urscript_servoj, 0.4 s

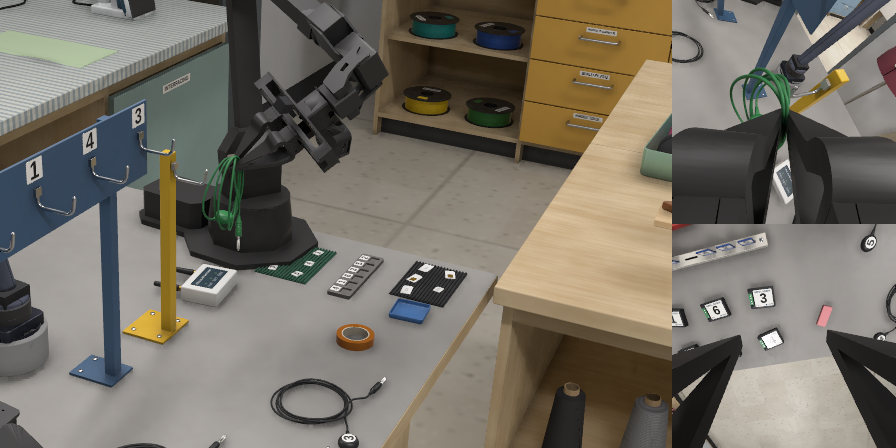R joints 1 -4 100 -2 84 3, 396 -471 201, 1 -3 -100, 3 100 -3, 66. L joints 28 -11 113 52 93 104, 212 205 253, -53 -61 -59, -85 34 41, 2. Camera 937 -894 782, -43 80 -42, 87 49 6
servoj([0.0150, -0.0781, 1.7389, -0.0296, 1.4743, 0.0517]) # right
rq_move(0) # right
servoj([0.4939, -0.1935, 1.9696, 0.9144, 1.6205, 1.8096]) # left
rq_move(247) # left

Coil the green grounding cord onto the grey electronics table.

servoj([0.6093, -0.0386, 1.9349, 0.6527, 1.5628, 2.0636]) # left
rq_move(255) # left
